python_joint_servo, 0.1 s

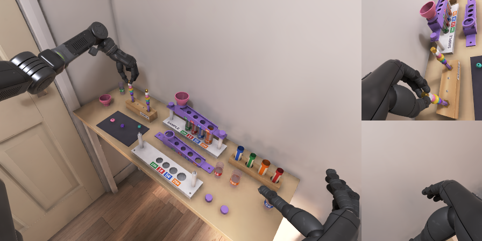R joints 0 32 3 131 -148 40 -105, 471 -213 336, 58 76 -29, 81 -53 24, 96, tips 15 -12 123, 21 106 124, 4 106 125, -13 107 122, -28 104 102. L joints 51 49 -14 41 76 -83 -71, 522 534 161, 0 -1 -100, -73 68 0, 3, tips 16 -37 124, 24 -55 125, 6 -55 125, -9 -40 58, -21 -40 53. Torso joints 388. Base. Camera 189 -222 659, 47 56 -68, 77 -64 2
right.servo_j([0.000, 0.554, 0.061, 2.281, -2.575, 0.705, -1.837])
right.gripper.move(0.096)
right.move_thumb(0.015, -0.012, 0.123)
right.move_index(0.021, 0.106, 0.124)
right.move_middle(0.004, 0.106, 0.125)
right.move_ring(-0.013, 0.107, 0.122)
right.move_little(-0.028, 0.104, 0.102)
left.servo_j([0.882, 0.847, -0.253, 0.713, 1.327, -1.444, -1.235])
left.gripper.move(0.003)
left.move_thumb(0.016, -0.037, 0.124)
left.move_index(0.024, -0.055, 0.125)
left.move_middle(0.006, -0.055, 0.125)
left.move_ring(-0.009, -0.040, 0.058)
left.move_little(-0.021, -0.040, 0.053)
torso.move(0.388)
base.move(0.000, 0.000, 0.000)

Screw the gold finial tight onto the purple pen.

right.servo_j([-0.001, 0.555, 0.061, 2.281, -2.574, 0.705, -1.837])
left.servo_j([0.904, 0.841, -0.262, 0.683, 1.324, -1.461, -1.274])
left.gripper.move(0.000)
left.move_thumb(0.016, -0.047, 0.121)
left.move_index(0.023, -0.050, 0.123)
left.move_middle(0.006, -0.050, 0.124)
left.move_ring(-0.009, -0.041, 0.058)
left.move_little(-0.021, -0.040, 0.052)
